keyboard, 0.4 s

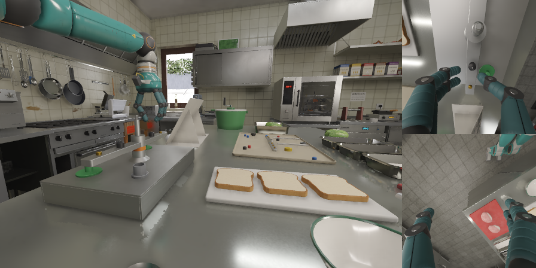R 519 -218 -219, 0 100 0, -71 0 71, 126, tips 0 -75 146, 12 74 147, -12 74 147. L -173 42 578, 5 100 2, -98 4 21, 31, tips 0 25 146, 12 -23 147, -12 -23 147. Base. Head 45 10. Camera 227, 0 17 98, 100 0 0

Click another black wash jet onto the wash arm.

B 10 -20 0.3
